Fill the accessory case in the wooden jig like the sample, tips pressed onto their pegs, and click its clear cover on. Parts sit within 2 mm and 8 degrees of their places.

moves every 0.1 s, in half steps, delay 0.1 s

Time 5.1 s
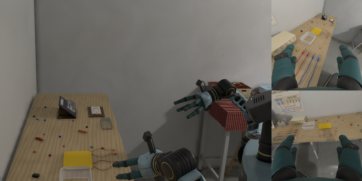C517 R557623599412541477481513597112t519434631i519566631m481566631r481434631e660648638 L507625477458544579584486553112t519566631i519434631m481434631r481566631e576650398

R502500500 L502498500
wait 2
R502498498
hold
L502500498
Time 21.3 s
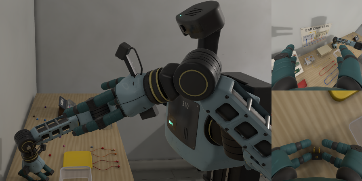C517 R410690552511594532594500466017t519483607i519516607m481519608r481481608e471615564 L482555403421544542541486590112t519566631i519434631m481434631r481566631e584580375

hold
Rt500501499i500499500
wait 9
R502490500
R502480500500498500500
R506464501500494500500
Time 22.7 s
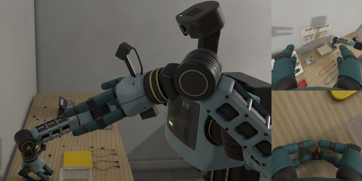C517 R411690552511594532594500466008t519486606i519511604m481518608r481482608e471615564 L482555403421544542541486590112t519566631i519434631m481434631r481566631e584580375

R516450499500486500500
R538436496498464500500
R561430493498438500500
R587430484500412498500
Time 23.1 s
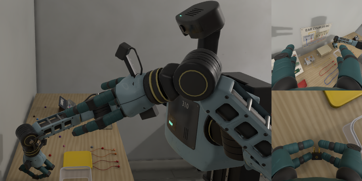C517 R412683551508594533597501474008t519486606i519511604m481518608r481482608e472613572 L482555403421544543541486590112t519566631i519434631m481434631r481566631e584580375

R604438473500394498500
R613454459500384498500
R614472447501380496500
R613486432501378496500
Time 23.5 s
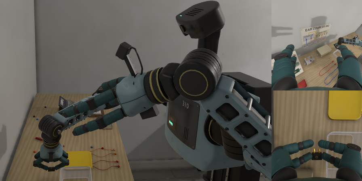C517 R427672547488594533596502529008t519486606i519511604m481518608r481482608e478608590 L482554403421544543541486590112t519566631i519434631m481434631r481566631e584580375

R611496422501378496500
R607500411501378496500
R605500402500378498500
R603500391500378498500
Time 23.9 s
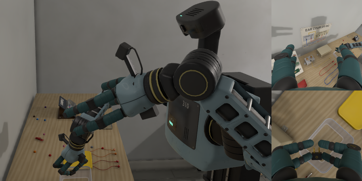C517 R445670535470594519555500584008t519486606i519511604m481518608r481482608e483606597 L482555403421544543541486590112t519566631i519434631m481434631r481566631e583580375

R601500383498376498500
R597500376498376498500
R591500374498378498500
R581500380498390498500
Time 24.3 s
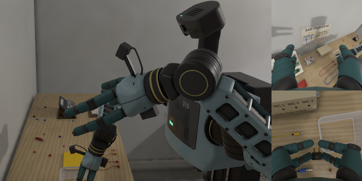C517 R461670516466594496488499599008t519486606i519511604m481518608r481482608e482609594 L482555403421544542541486590112t519566631i519434631m481434631r481566631e583580375

R570500394498404500500
R549500425498430500500
R533500454498456500500
R515500479498478500500
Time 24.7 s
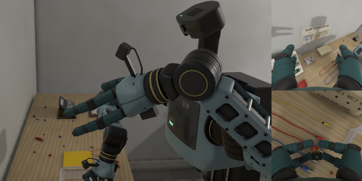C517 R473670498473594479436499577008t519486606i519511604m481518608r481482608e478613585 L482555403421544542541486590112t519566631i519434631m481434631r481566631e583580375

hold
R502500498
hold
hold
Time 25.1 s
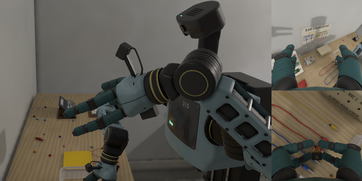C517 R475670495476594476429500570008t519486606i519511604m481518608r481482608e477613584 L482555403421544542541486590112t519566631i519434631m481434631r481566631e584580375

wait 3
B499499499
B494493494
B486483486
B477473478
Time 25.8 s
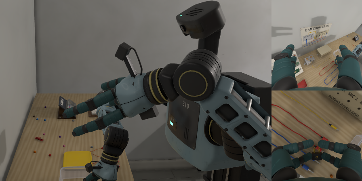C517 R475671496476594476429500571008t519486606i519511604m481518608r481482608e478613585 L481555403421544543541486590112t519566631i519434631m481434631r481566631e583580376

B470464470
B463457464
B459452459
B457450458
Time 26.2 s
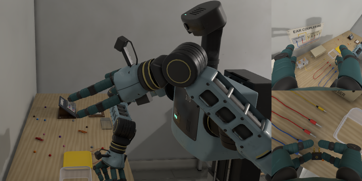C517 R482670521474594478435500576008t519486606i519511604m481518608r481482608e491613609 L481554428425544549548486586112t519566631i519434631m481434631r481566631e580580391

B457450458
B459453461
B464458465
B471466471
